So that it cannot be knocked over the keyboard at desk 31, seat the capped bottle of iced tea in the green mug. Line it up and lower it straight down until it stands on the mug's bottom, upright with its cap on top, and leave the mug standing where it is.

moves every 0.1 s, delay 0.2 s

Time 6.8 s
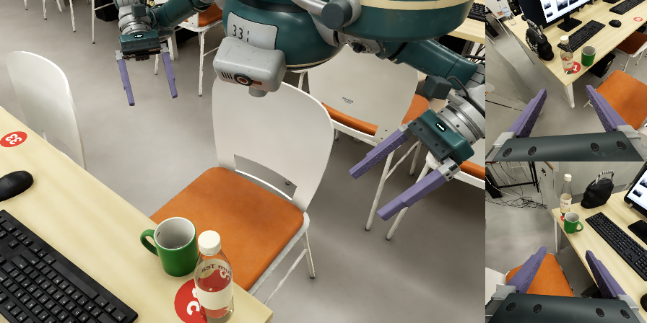C542 R454616428524565428405499468080e443611515 L547609351428566480478504597080e613597405

hold
Le498504499
Le494509496
Le491514494
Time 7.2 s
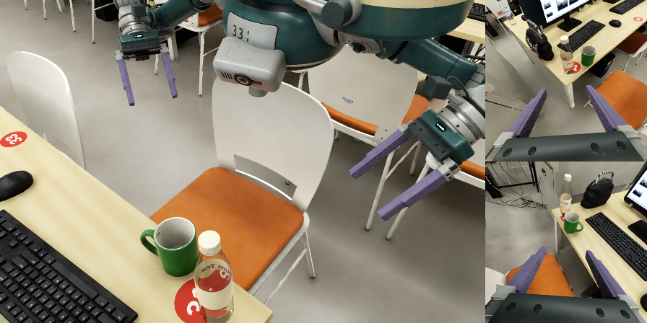C542 R454616428524565428405499468080e443611515 L547609351428566480478504597080e613597405

Le489516493
Le488516493
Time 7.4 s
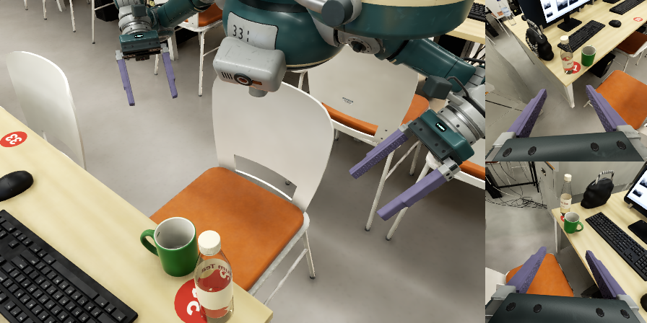C542 R454616428524565428405499468080e443611515 L547609351428566480478504597080e612598405

Le487515492
Le486515492
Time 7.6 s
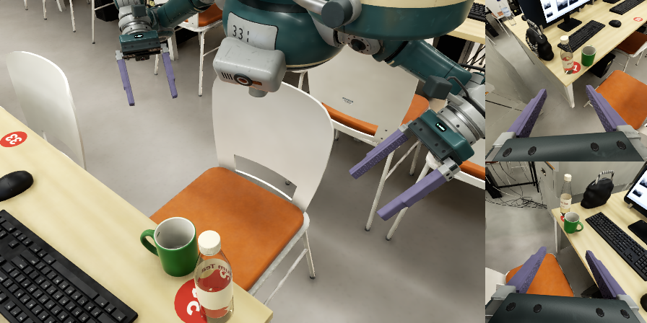C542 R454616428524565428405499468080e443611515 L547609351428566480478505597080e610601403

L493502500500498500500
L482505499501495499500
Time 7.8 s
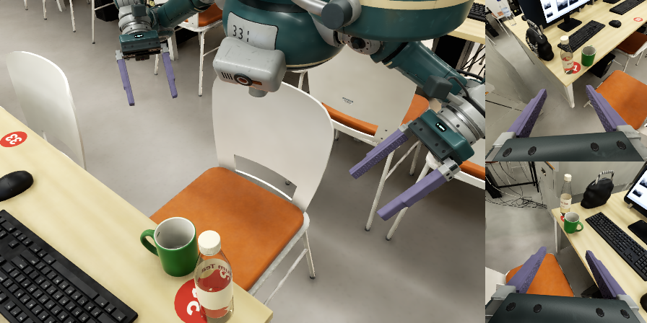C542 R454616428524565428405499468080e443611515 L547609351428566480478504597080e608604402

L468509500502491499500
L456510501502487499500e495500493
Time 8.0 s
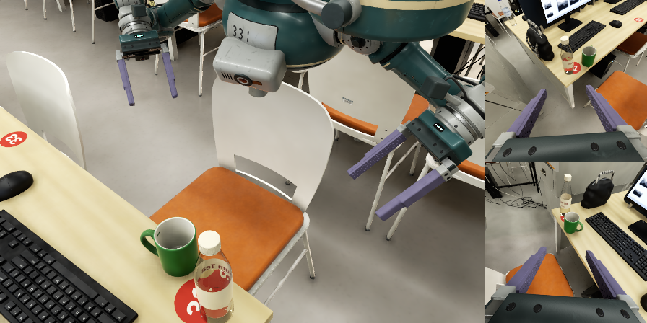C542 R454616428524565428405499468080e443611515 L546609351428566479476504597080e606607401

L448512502502485499500e491499487
L444512502502484499500e490490477
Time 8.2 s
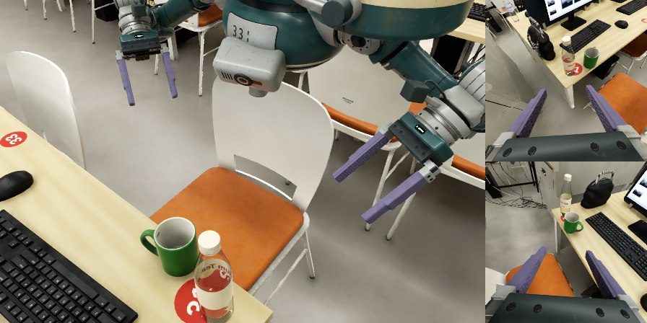C542 R454616428524565428405499468080e443611515 L539611351430567476470503595080e605606400

L447512500502485500500
L454512499501486500500e489478471
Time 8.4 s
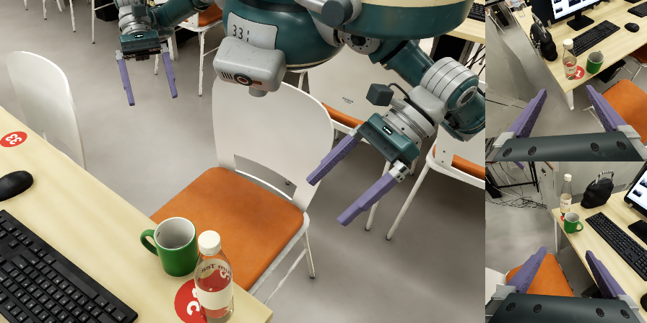C542 R454616428524565428405499468080e443611515 L530613351434569470461502592080e604606398

L461512498501488500500e481486472
L464514496502488500500e470501474
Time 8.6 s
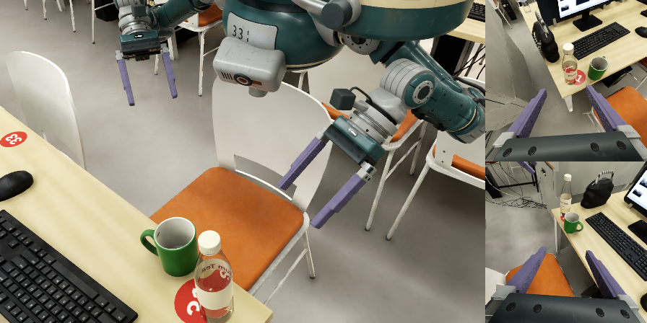C542 R454616428524565428405499468080e443611515 L520616351437569465452502588080e602603393

L464517493502488500500
L468517493501490500500
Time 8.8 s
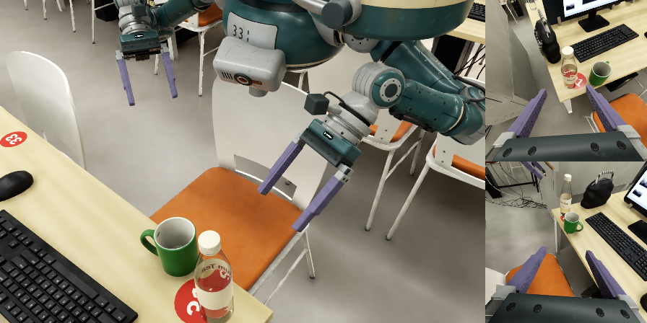C542 R454616428524565428405499468080e443611515 L513618351441570460446501584080e599599388

L476514494500494500500
L487509496500497500500
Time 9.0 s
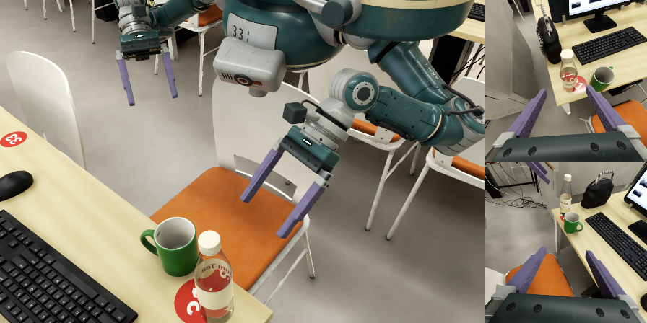C542 R454616428524565428405499468080e443611515 L506621350444571457439500579080e592602383

hold
L499502499
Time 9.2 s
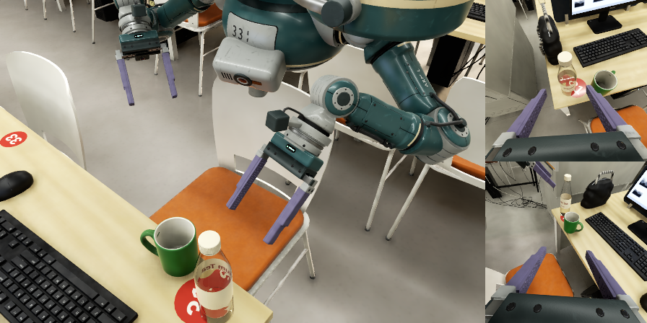C542 R454616428524565428405499468080e443611515 L502624349445571455436500577080e585606382

hold
hold
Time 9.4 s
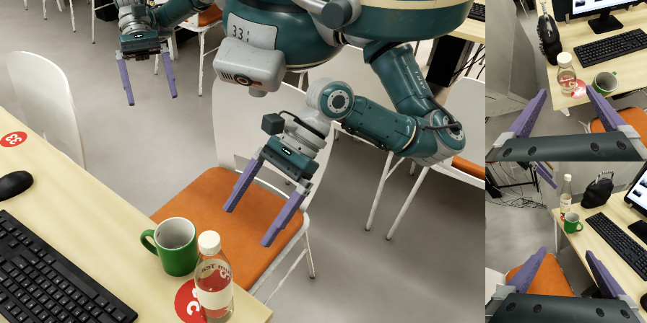C542 R454616428524565428405499468080e443611515 L501624348446571455436500577080e583607382

L494507496
L488515491
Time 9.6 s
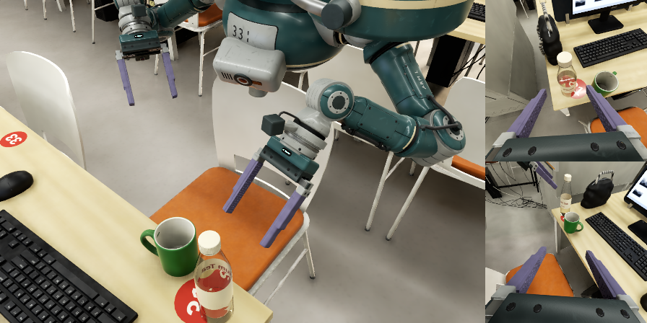C542 R454616428524565428405499468080e443611515 L501624348446571455436500577080e583607382

L481524486
L478528484
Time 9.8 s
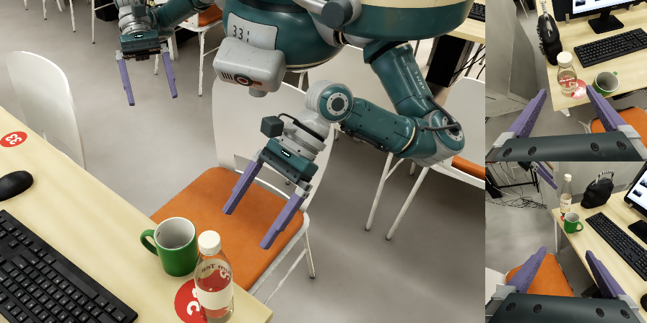C542 R454616428524565428405499468080e443611515 L500626348446571455436500577080e583607382

L477530482
L477530481
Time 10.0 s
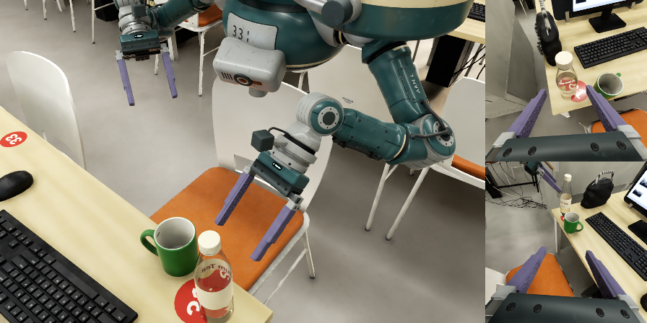C542 R454616428524565428405499468080e443611515 L497630345446571455436500577080e580609382

L479527483
L483523486
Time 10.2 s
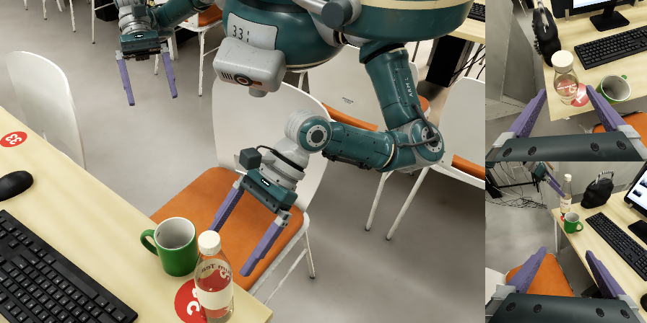C542 R454616428524565428405499468080e443611515 L492636342446571455436500577080e576612383

L488516490
L492510493
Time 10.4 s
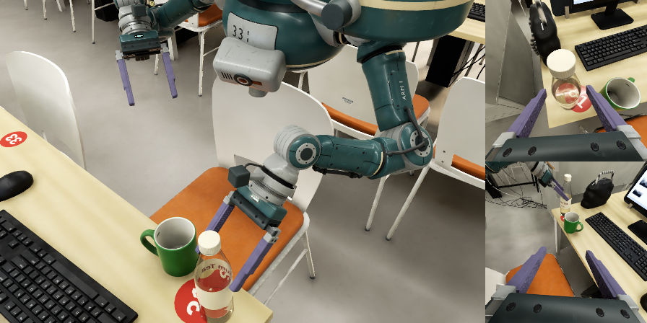C542 R454616428524565428405499468080e443611515 L489641338446571455436500577080e572614383

hold
hold
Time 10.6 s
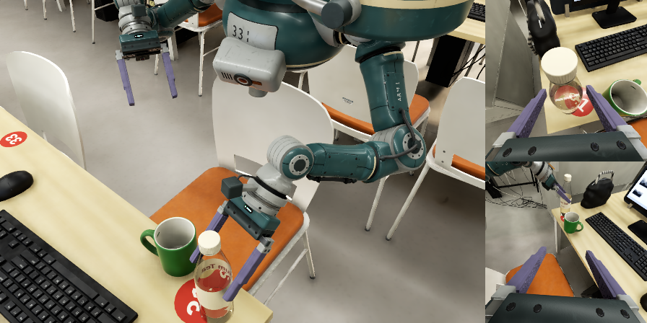C542 R454616428524565428405499468080e443611515 L486644337446571455436500577080e570615383

hold
L500500500500500500475
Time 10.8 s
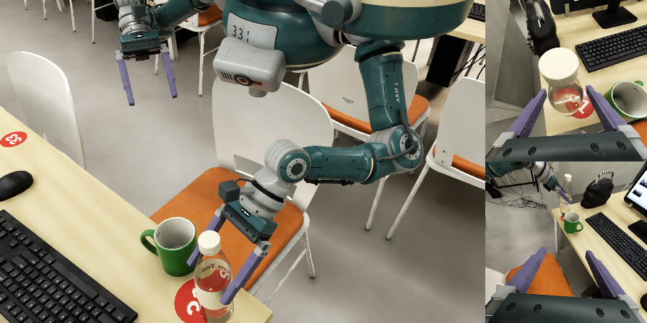C542 R454616428524565428405499468080e443611515 L486645336446571455436500577080e569615383

hold
hold
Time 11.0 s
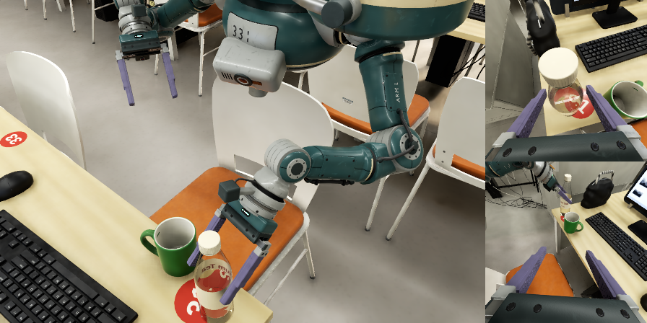C542 R454616428524565428405499468080e443611515 L486645336446571455436500577080e569615383

hold
hold
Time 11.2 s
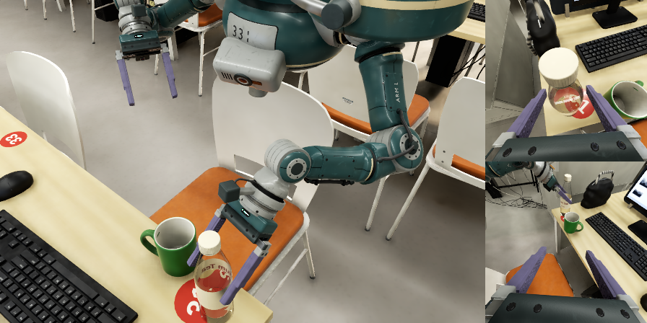C542 R454616428524565428405499468080e443611515 L486645336446571455436500577080e569615383

hold
hold
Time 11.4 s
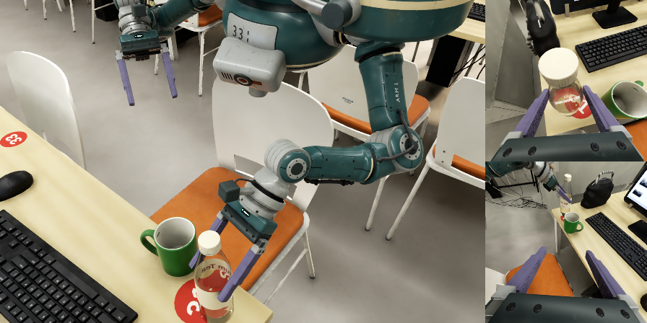C542 R454616428524565428405499468080e443611515 L486645336446571455436500577063e569615383

hold
L500499500500500500493
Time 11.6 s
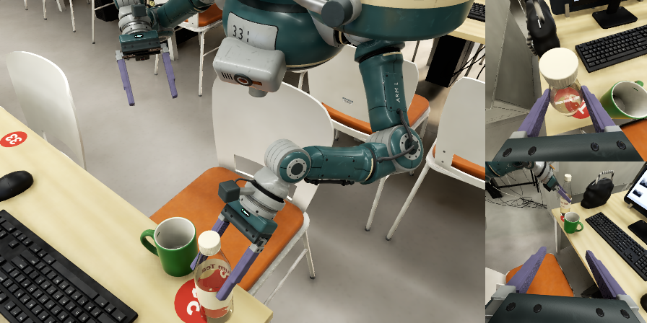C542 R454616428524565428405499468080e443611515 L486645336446571455436500577060e569615383

L500489500
L500476500500500500504
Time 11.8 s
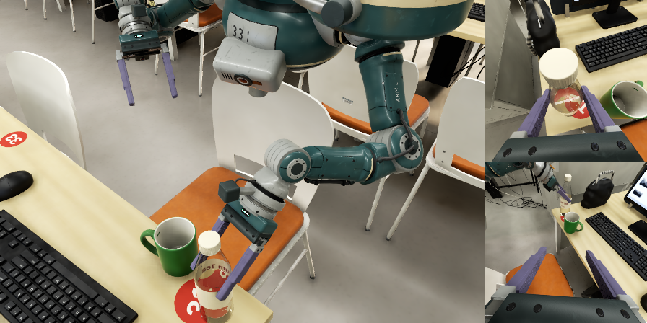C542 R454616428524565428405499468080e443611515 L486645336446571455436500577060e569615383

L500458499
L500446499
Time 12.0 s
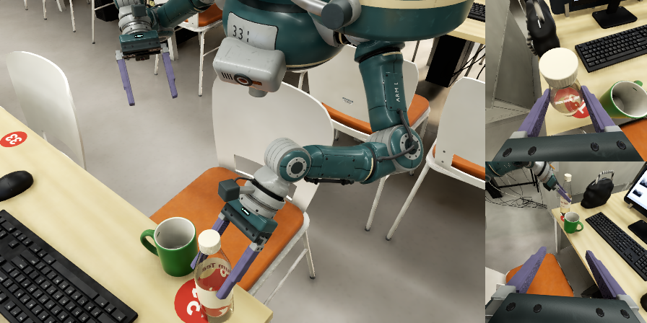C542 R454616428524565428405499468080e443611515 L486643336446571455436500577060e568615383

L499438500500501501500
L496438504500502500500
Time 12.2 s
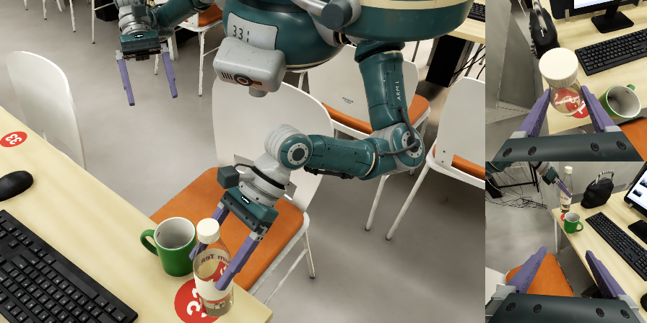C542 R454616428524565428405499468080e443611515 L486635336446571455436500577059e568613381

L488449515500503500500
L479463526500503500500
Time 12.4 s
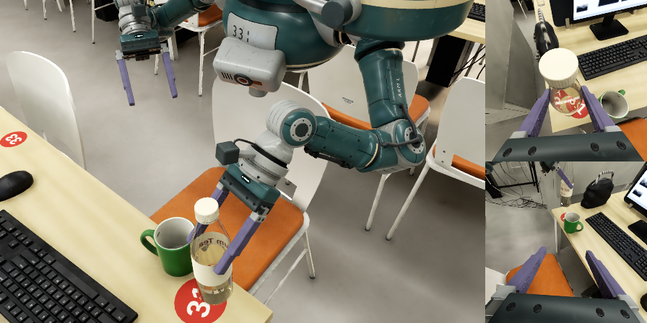C542 R454616428524565428405499468080e443611515 L486624336445571455437500577059e566609378

L472481536500504501500
L469492540500504501500
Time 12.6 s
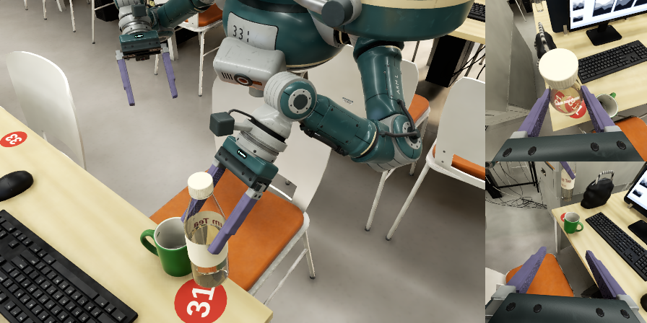C542 R454616428524565428405499468080e443611515 L484614339445571456438500578059e562604375

L467499542500504501500
L468502541500504500500e474498504
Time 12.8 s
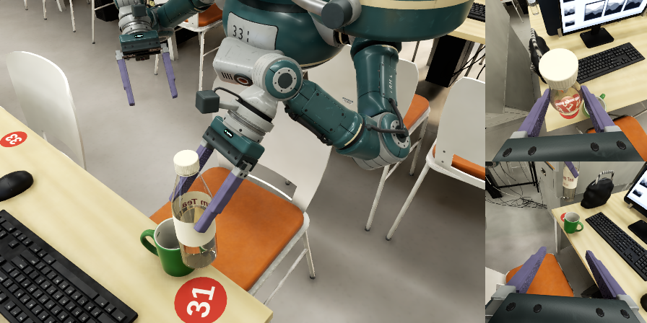C542 R454616428524565428405499468080e443611515 L478611346444571458440500580059e557603375

L473506535e480498504
L481509526500502500500
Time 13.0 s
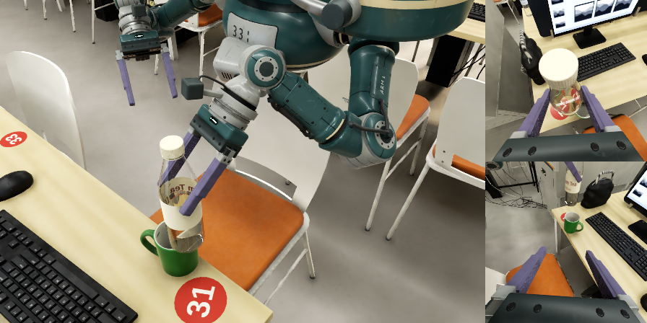C542 R454616428524565428405499468080e443611515 L472611354443571459442500581059e552603376

L489510515
L495508506
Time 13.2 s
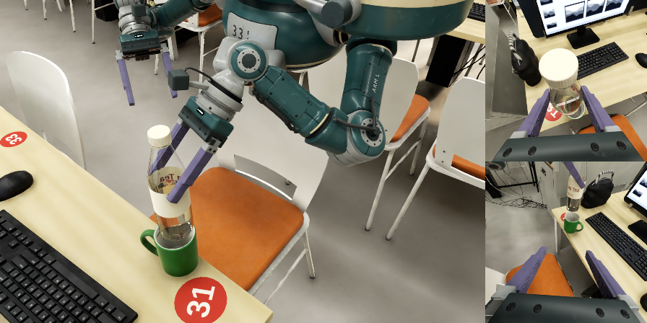C542 R454616428524565428405499468080e443611515 L467613361442571460443500582059e547602377

L499505501
hold
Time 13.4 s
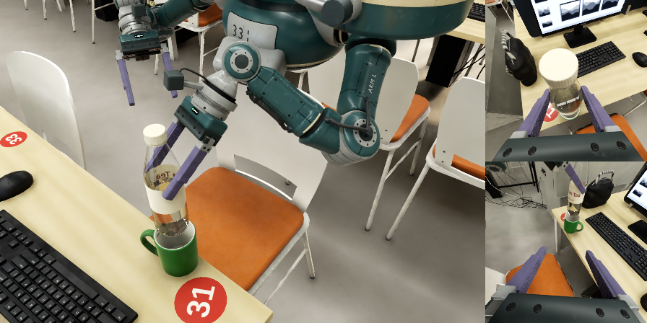C542 R454616428524565428405499468080e443611515 L466615363442571460444500583059e546603378

hold
hold
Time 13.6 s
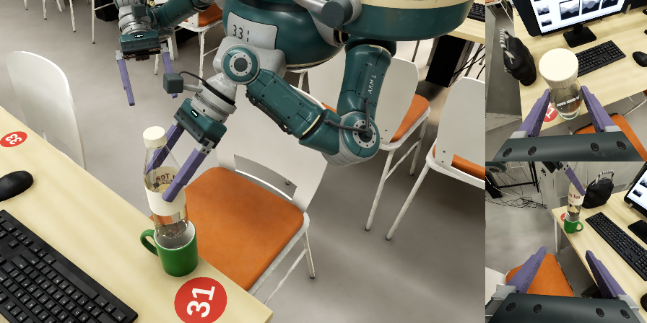C542 R454616428524565428405499468080e443611515 L465616363442571460444500583059e546604378

L501503499
L502507499
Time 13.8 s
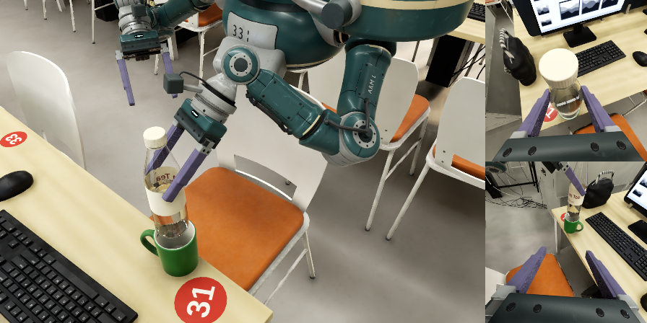C542 R454616428524565428405499468080e443611515 L465616363442571460444500583059e546604378

L502514500
L501518500
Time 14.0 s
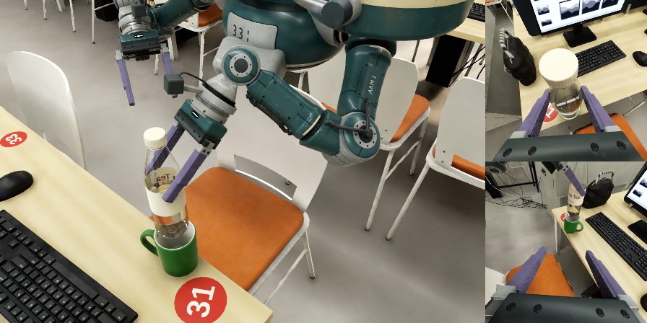C542 R454616428524565428405499468080e443611515 L466617363442571460444500583059e546604378

L500525500
L500530500
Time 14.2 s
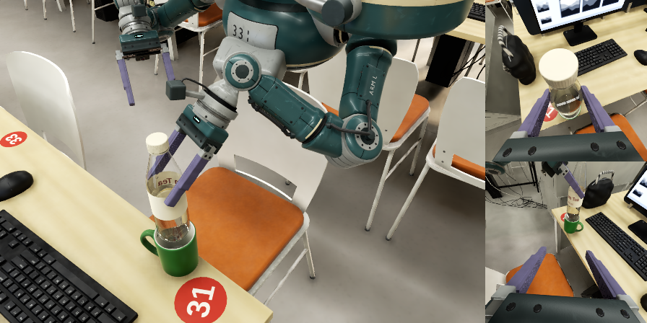C542 R454616428524565428405499468080e443611515 L466619363442571460444500583059e547605378

L500535500
L501538500
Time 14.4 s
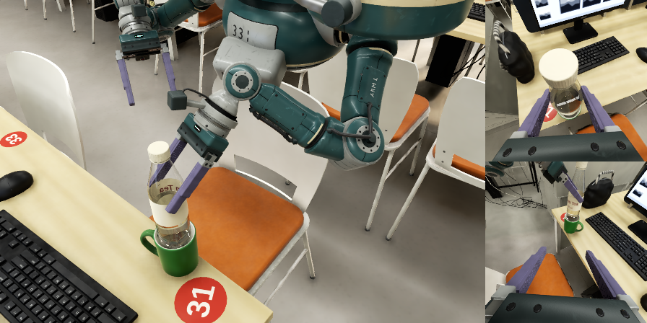C542 R454616428524565428405499468080e443611515 L466624363442571460444500583059e549607379

L501536500
L500531500
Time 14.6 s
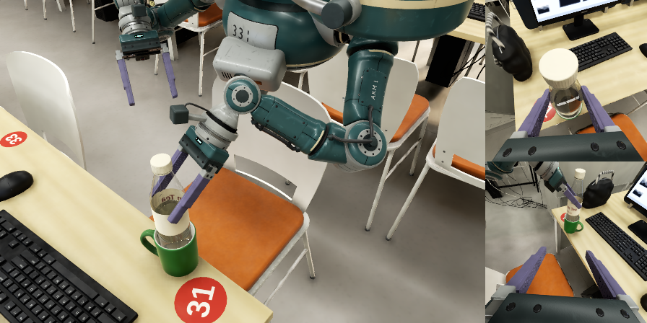C542 R454616428524565428405499468080e443611515 L466631363442571460444500583059e551610381

L500522500
L500513500
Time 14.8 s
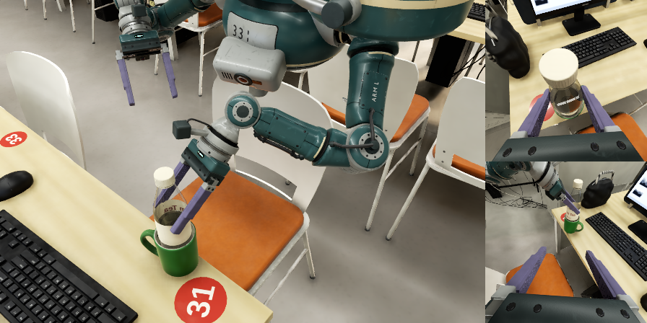C542 R454616428524565428405499468080e443611515 L466638363442571460444500583059e553613382

L500506500
hold
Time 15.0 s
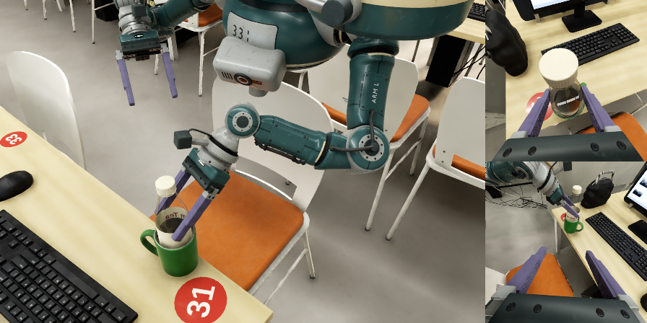C542 R454616428524565428405499468080e443611515 L466642363442571460444500583059e554615384

hold
hold
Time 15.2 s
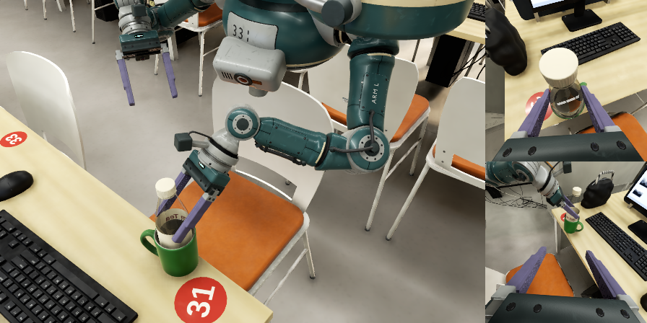C542 R454616428524565428405499468080e443611515 L466643363442571460444500583059e554615384

L500502500500500500521
hold
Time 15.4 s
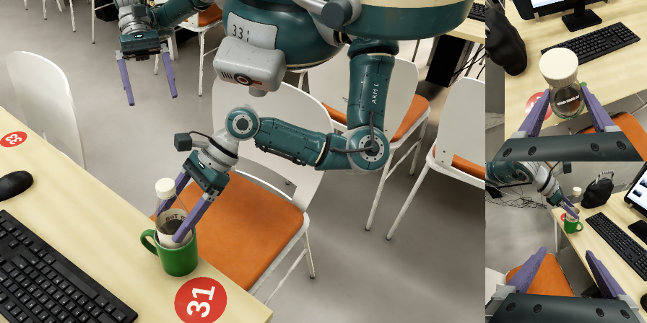C542 R454616428524565428405499468080e443611515 L466643363442571460444500583059e554615384

hold
hold
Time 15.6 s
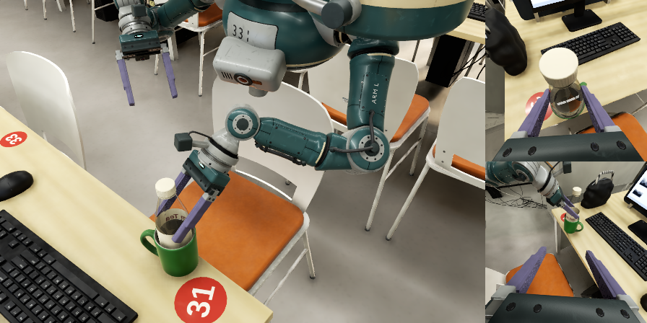C542 R454616428524565428405499468080e443611515 L466643363441571460444500583059e554615384

hold
hold
